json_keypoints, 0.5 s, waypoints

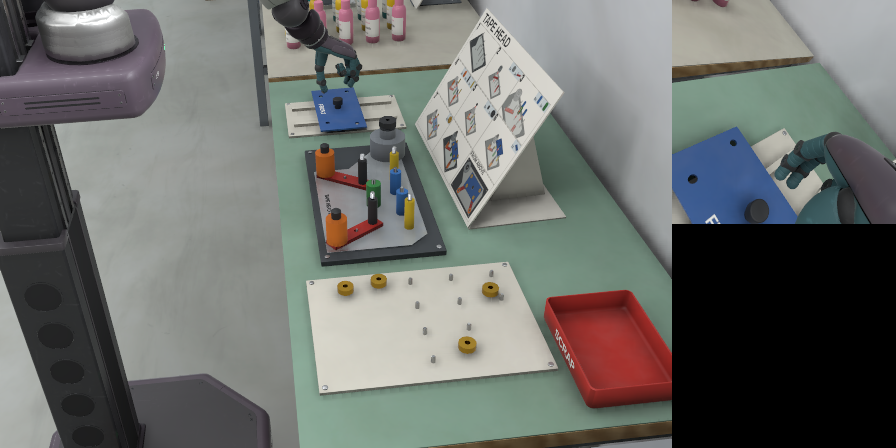R 481 485 75, 0 -1 -100, 90 43 0, 50, tips 15 14 124, 24 79 125, 7 80 126, -10 40 66, -21 39 59. Base. Camera 330 -1174 845, 7 82 -57, 99 -11 -3
{"arm": {"points": [480.2, 485.4, 195.4, 448.8, 469.6, 75.4, 512.4, 499.7, 75.4], "thumb": [14.6, 14.3, 124.3], "index": [23.9, 79.5, 125.2], "middle": [6.8, 79.8, 125.8], "ring": [-9.8, 40.4, 65.7], "little": [-21.4, 39.3, 59.4]}, "base": [0.0, 0.0, 0.000]}

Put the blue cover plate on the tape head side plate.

{"arm": {"points": [478.6, 488.8, 179.4, 448.1, 472.8, 59.3, 510.1, 504.9, 59.6], "thumb": [14.3, 13.5, 124.3], "index": [23.9, 79.3, 125.2], "middle": [6.8, 79.7, 125.8], "ring": [-9.9, 40.4, 65.8], "little": [-21.3, 39.3, 58.8]}, "base": [-0.2, -0.1, 0.000]}
